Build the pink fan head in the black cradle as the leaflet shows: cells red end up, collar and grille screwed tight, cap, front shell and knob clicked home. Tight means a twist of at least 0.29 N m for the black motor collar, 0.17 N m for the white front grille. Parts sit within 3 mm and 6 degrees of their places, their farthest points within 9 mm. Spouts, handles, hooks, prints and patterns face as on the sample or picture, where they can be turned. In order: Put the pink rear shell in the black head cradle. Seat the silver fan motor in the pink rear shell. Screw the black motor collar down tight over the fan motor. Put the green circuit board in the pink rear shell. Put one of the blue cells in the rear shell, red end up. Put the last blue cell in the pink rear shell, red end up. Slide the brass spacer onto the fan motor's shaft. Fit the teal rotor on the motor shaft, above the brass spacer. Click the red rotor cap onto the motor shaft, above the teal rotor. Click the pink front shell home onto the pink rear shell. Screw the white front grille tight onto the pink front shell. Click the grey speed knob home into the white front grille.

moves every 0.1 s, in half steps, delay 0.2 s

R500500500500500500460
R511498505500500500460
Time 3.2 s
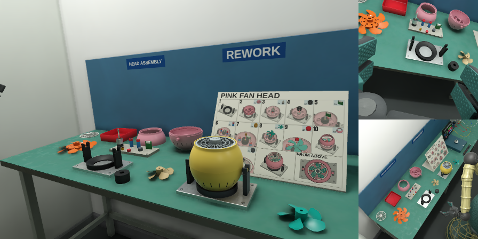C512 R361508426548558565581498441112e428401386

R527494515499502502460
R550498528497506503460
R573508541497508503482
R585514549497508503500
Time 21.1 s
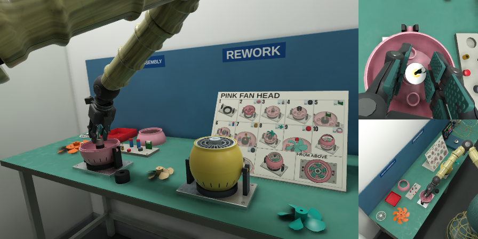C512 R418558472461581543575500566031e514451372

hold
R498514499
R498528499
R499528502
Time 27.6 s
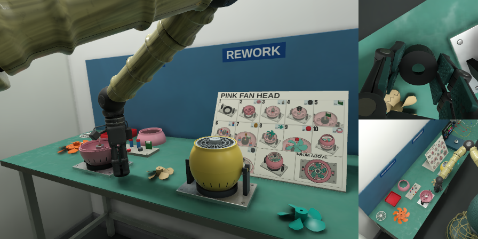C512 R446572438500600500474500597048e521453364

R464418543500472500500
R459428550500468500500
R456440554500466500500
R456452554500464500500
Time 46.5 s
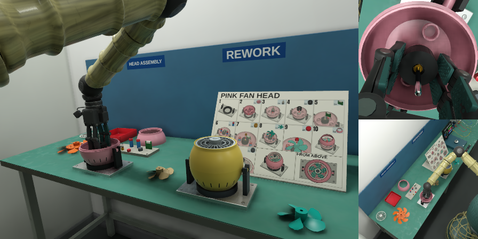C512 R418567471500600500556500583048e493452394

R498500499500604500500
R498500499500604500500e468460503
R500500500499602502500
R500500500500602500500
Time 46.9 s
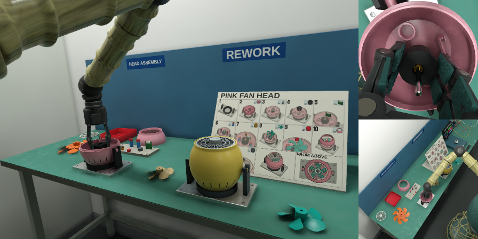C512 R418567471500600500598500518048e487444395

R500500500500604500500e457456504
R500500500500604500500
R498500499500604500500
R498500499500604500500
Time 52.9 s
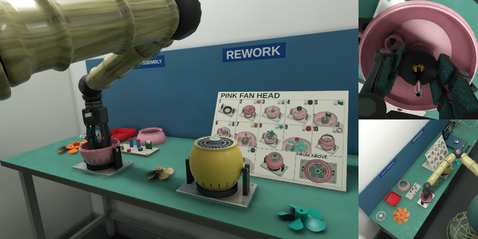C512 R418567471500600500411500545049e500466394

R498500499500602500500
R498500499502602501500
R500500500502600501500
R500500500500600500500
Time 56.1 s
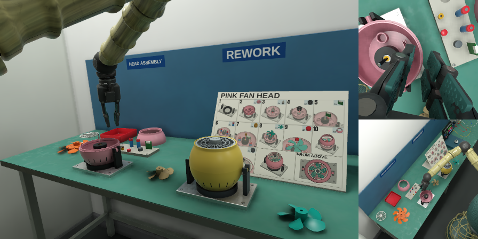C512 R433546484490598519591501541022e504445381

R545508539518470510500
R545512539517472512500
R545516539517472514500
R545518539517470514500
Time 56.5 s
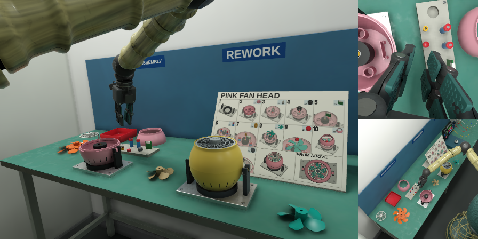C512 R443548492478593528580500560022e514458377

R547522539514470515500
R545526539514470515500
R545536539514472515500
R539542537512474514500
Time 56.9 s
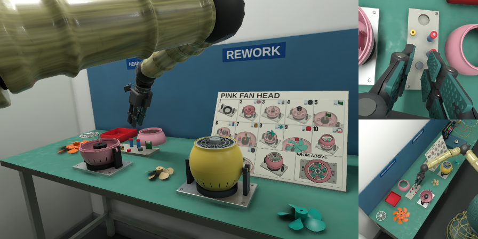C512 R453553501461587531564501577022e521478374

R528544525509480511500
R514538515505488506500
R505522506
R499506502502500501500
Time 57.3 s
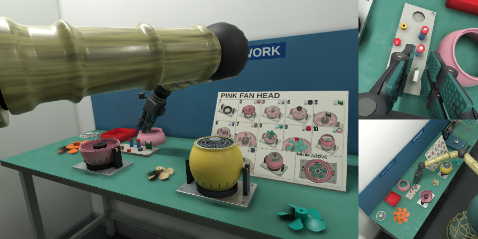C512 R460562507450581529551501586022e522494376

hold
hold
R499514502
R499530504
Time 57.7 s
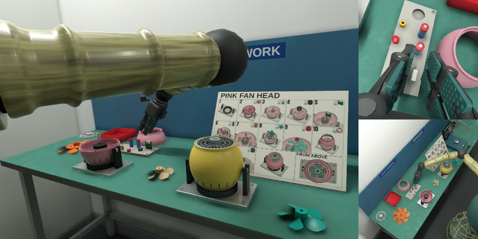C512 R460563507449581530551500586022e522495376

R499542504
R501542502
R500534500
R500522500
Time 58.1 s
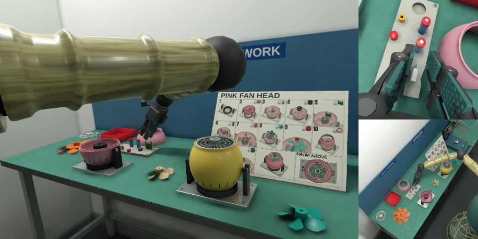C512 R460571508449581530551501586022e521499377

R500510500
hold
hold
R498500499500498500478
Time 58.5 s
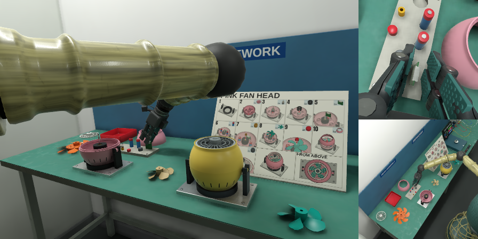C512 R460575508449581530551500586022e521501377

hold
R500500500
hold
hold
hold
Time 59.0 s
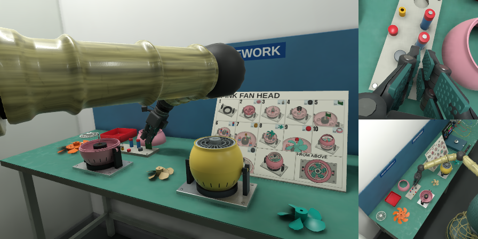C512 R460575507449581529550501586007e521501377

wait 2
R498480499
R495460496
R477442485
R457434470
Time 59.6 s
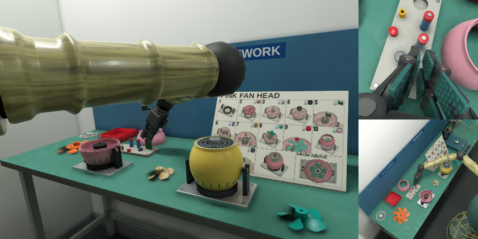C512 R460571507449581529551500586007e521499376

R443434460e512444481
R437438453e510442480
R431446452
R426454448498500501500
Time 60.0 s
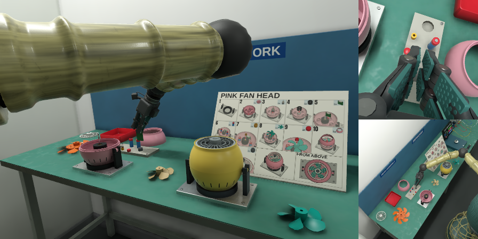C512 R448556499449581530551500586007e524487373

R424460447
R425474446
R430504449
R440532457500500500500
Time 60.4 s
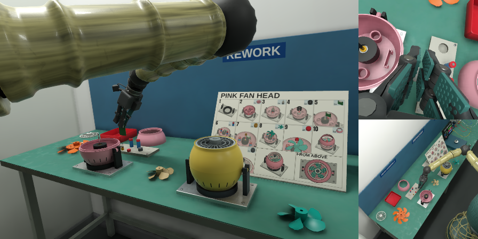C512 R432548488449581530551500586007e524478370

R462544474
R485540489
R494524498
hold
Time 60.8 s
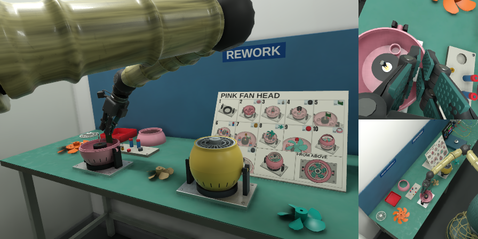C512 R423556481449581530551500586007e524478371

R500500500
hold
hold
R500506500
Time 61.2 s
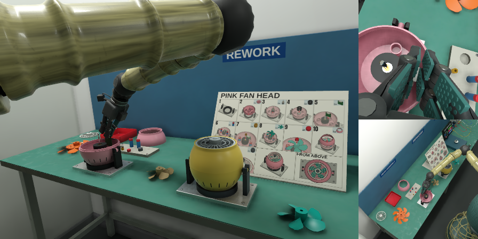C512 R423557481449581530551500586007e524479371

R500512500
R500516500
R500516500
R500514500
R500514500
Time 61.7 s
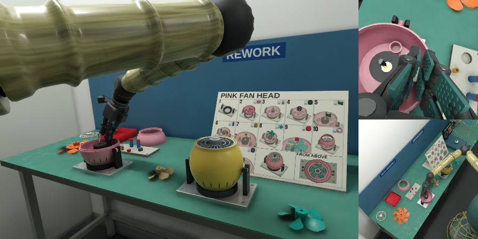C512 R423559481449581530551500586007e524480372

R500516500
R500516500
R500510500
hold
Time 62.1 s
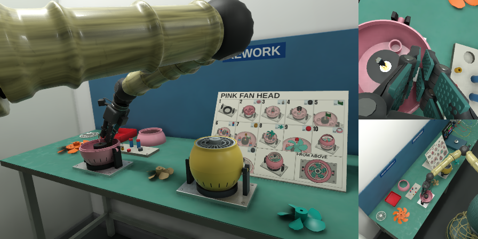C512 R423562481449581530551500586007e524482372

hold
R500512500
R500520500
hold
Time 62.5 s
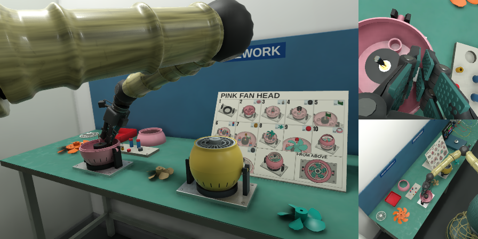C512 R423563481449581530551500586007e524482372

R500502500
hold
hold
R500502500500500500510
R500502500500500500506
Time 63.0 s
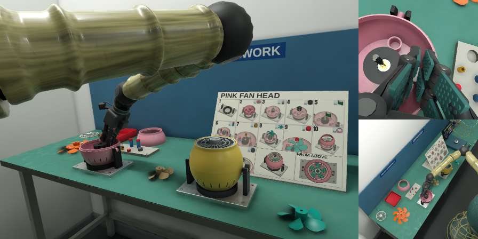C512 R423565481449581530551500586007e523483373

hold
hold
hold
hold
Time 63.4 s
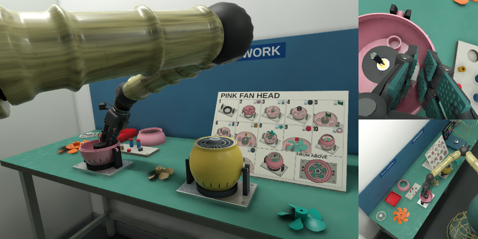C512 R423565481449581530551500586013e524483372

hold
R500482500
R499464502500502500500
R505450516500508500500
R512448535500516500517
R518466556500524500500
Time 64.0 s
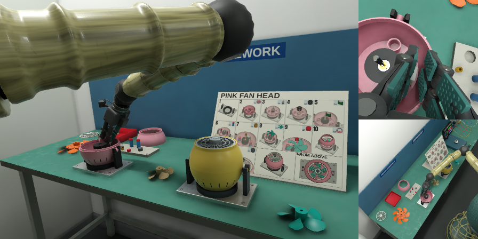C512 R424560482449581531552500585013e523479372

R523486570500530500500
R525498575500534500500
R525502575500536500500
R526508573500534500500
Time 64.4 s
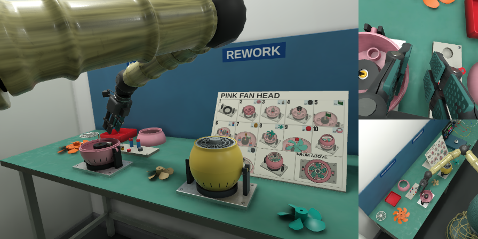C512 R428554495456581539568501574030e518473377

R527514575501534498500
R527520575501534498500
R523524570501532498500e451478544
R518528550501524498500e460486536
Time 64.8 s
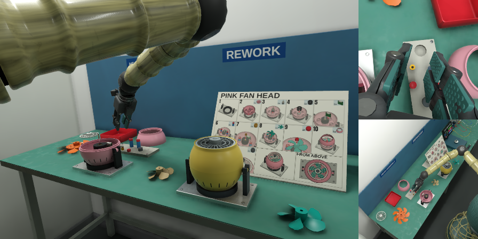C512 R434556511467581549584501554030e510468386

R512526531502516499500
R507518512
R501506502500502500500
hold
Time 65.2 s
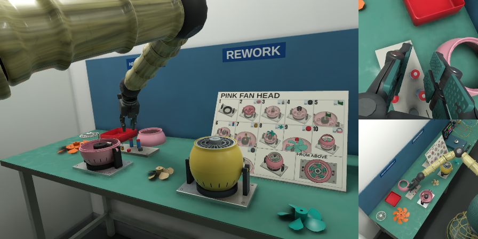C512 R437562520476581554591501541030e504467391

hold
R501516502
R503532503
R504542501
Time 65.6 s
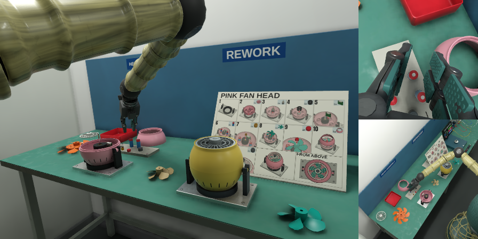C512 R437562521476581553592501540030e503468392

R504540501
R502532501
R500524500
R498514499
